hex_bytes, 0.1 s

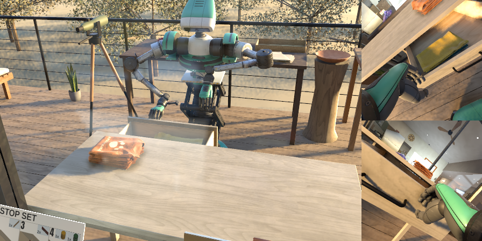R -190 1011 1995, -18 79 -59, -24 -61 -75, 19, tips 15 28 124, 21 65 125, 4 60 124, -13 65 121, -28 68 109. L 106 868 1923, 0 99 16, 29 -15 94, 21, tips 15 -29 124, 21 -65 125, 4 -65 125, -12 -66 122, -27 -67 110. Base. Camera 1733, -2 45 89, 100 4 0

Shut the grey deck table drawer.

7F582F82B800800800C668008008008008008007F18187FF8008008008008008008008047FF800800800C6F800800800800800800800800800800800800800800800800800800
